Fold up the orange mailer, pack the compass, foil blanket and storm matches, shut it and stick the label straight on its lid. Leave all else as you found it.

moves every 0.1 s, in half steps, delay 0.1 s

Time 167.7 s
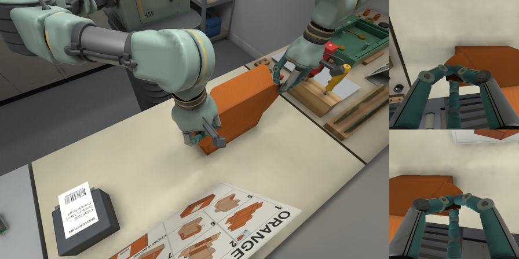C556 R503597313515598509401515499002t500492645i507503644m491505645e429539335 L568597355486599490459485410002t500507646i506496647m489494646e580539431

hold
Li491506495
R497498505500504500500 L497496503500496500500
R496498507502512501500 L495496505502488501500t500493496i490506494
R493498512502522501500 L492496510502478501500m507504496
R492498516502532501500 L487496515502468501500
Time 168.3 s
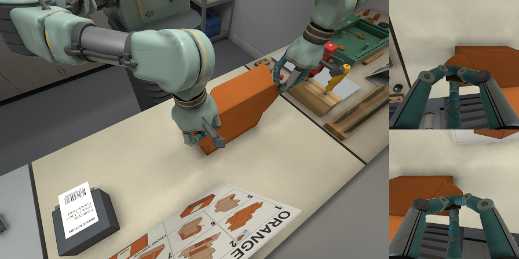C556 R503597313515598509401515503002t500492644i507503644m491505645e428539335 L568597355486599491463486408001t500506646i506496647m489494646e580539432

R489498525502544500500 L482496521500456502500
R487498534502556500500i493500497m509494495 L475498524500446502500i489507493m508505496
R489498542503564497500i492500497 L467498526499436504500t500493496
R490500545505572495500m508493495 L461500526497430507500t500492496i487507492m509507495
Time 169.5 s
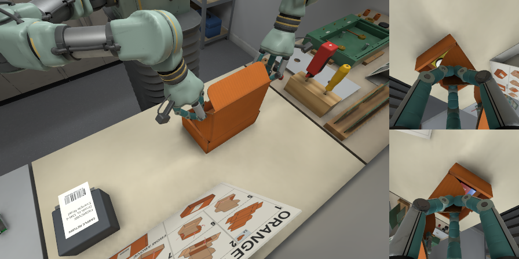C556 R503598330538593501457516589002t500492644i505504643m489507646e409549332 L553598362484593466563484424002t500506646i504496647m488491646e590551448

R498528537517532457500 L464528514468470532500
R492536537512520454500 L466534520464480529500
R488540538506510455500 L467540524460490524500
R484544537499500459500 L469544528463500517500
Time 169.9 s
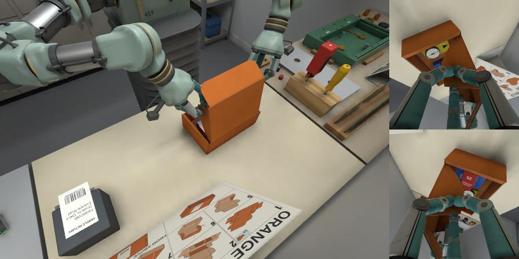C556 R503602336559581500478516596004t500493644i505504643m486507648e396562333 L548602365477581447579484440004t500506646i504495646m484492648e594563459

R483546535494496466500 L474546531467506510500
R483548531492494473500 L478548528472506504500
R486550528493494479500e459544518 L481550525478506503500
R487548524494494483500e469542517 L483550523482506502500
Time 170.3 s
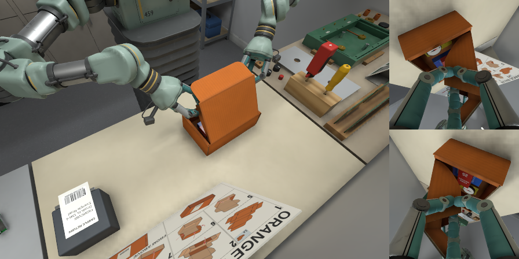C556 R500609340572569498481523596004t500493643i505504643m485507648e387572336 L544609369472569433579477444004t500505646i503495646m483492648e595573470

R488546519495492487500e473532515 L488546517486508501500
R491540514494490491500e484530512 L489542515489510498500
R494530510 L494532512493508496500
R497518507496494499500 L496520507497506497500
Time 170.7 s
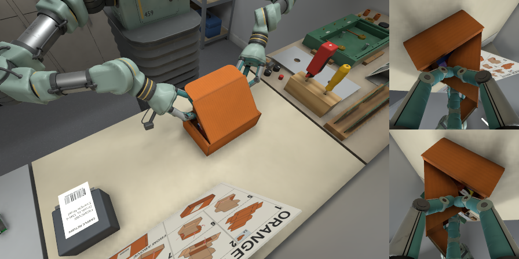C556 R498616343577564498480527594004t500493643i505504643m485507648e383576339 L543616371470564429577473443004t500505646i503495646m483492648e594579475

hold
hold
hold
hold
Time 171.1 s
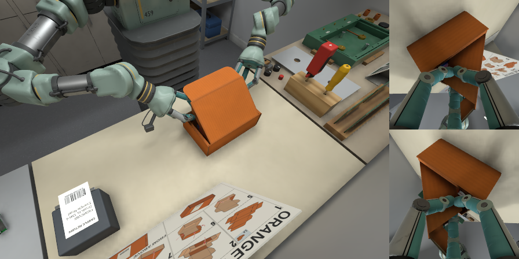C556 R498617343577563498479529593004t500493643i505504643m485507648e382577339 L543617372470564429576471442004t500505646i503495646m483492648e594579475

R499500502t500503499m515494492
R497500503t500500501i500498500m511495494
R492500508t500493502i507502502m504500497
R486498518t500490503i510504503m501502498
R476496528t500485503i513506503m497505499
